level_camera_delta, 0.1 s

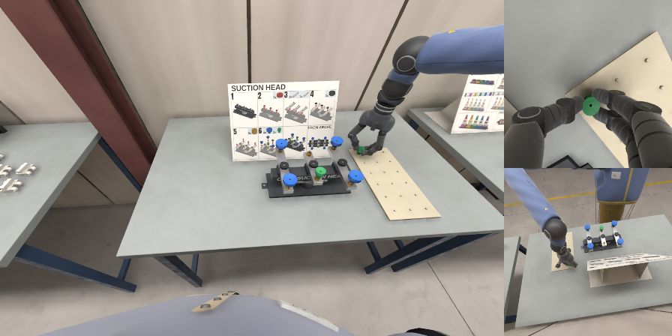R 458 537 576, 1 100 0, 82 -1 -58, 10, tips 0 -16 175, 15 15 177, -15 17 177. Base. Camera 577, 0 76 66, 100 1 0

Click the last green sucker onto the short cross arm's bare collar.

R499499500500500500490t500518491i500486494m500484493 B500500500
